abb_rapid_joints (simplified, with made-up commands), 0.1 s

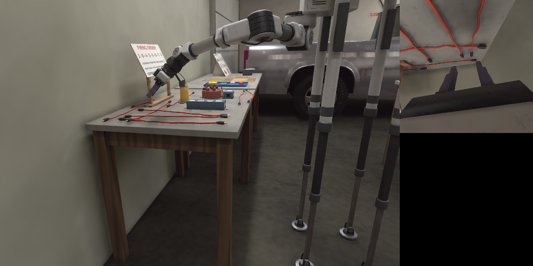R joints -69 97 105 94 -62 -43 127, 880 245 922, 66 13 -74, -19 98 0, 44. Torso joints 663. Base. Camera 354 1305 1102, 26 -92 -31, -96 -26 -3
MoveAbsJ [-69.3,97.0,104.9,94.5,-62.0,-42.8,127.0], v10, fine, tool0;
g_MoveTo 43.9;
Set_torso [663.0];
Set_base [0.0,0.0,0.0];

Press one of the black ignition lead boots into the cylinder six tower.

MoveAbsJ [-60.0,92.9,105.8,80.0,-64.4,-41.0,132.2], v600, fine, tool0;
Set_base [-0.2,0.1,0.0];
